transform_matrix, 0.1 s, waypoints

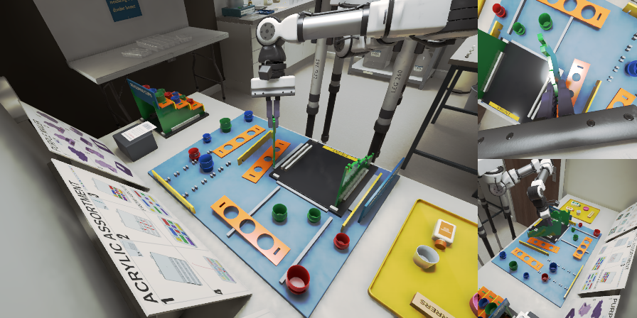R 666 -55 193, 31 21 -93, 55 -84 0, 5. Base. Camera 1145 234 554, -56 -51 -66, -61 79 -9
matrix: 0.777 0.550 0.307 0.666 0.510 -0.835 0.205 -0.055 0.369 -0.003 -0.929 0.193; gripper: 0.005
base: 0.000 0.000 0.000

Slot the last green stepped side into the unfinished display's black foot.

matrix: 0.911 0.199 0.362 0.645 0.184 -0.980 0.076 -0.034 0.370 -0.003 -0.929 0.193; gripper: 0.000
base: -0.001 0.000 0.000
